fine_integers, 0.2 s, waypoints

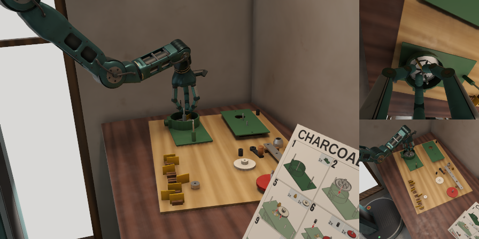R 577 203 78, 5 -5 -100, -31 -95 4, 16, tips 0 -17 153, 14 8 152, -14 8 152. Base. Camera 241 -1107 562, 21 91 -37, 97 -25 -5
57691,20344,7769,30562,-4907,865,1625,0,-1661,15268,1415,817,15231,-1414,816,15217,0,0,0

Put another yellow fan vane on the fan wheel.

57589,20256,9659,30561,-4909,859,1786,0,-1726,15271,1507,855,15235,-1501,851,15221,-9,0,2
